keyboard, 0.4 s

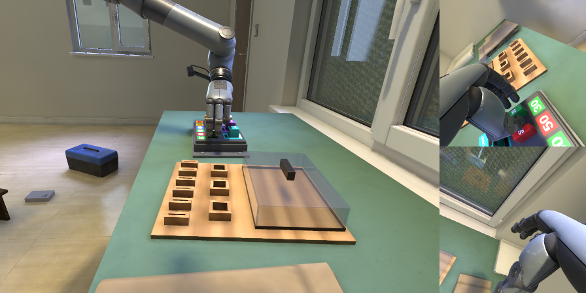R 63 -314 252, 0 100 0, 99 0 -13, 96, tips 17 -13 122, 29 106 124, 6 107 125, -18 107 121. L -8 205 658, -1 99 -12, -6 12 99, 22, tips 17 -30 123, 26 -69 125, 6 -68 124, -13 -40 63. Camera 1054, 2 36 93, 100 -5 0

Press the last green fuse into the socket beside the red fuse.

L> r2 s2 z10 thumb 0 4 0 middle 0 0 1 ring 0 0 1
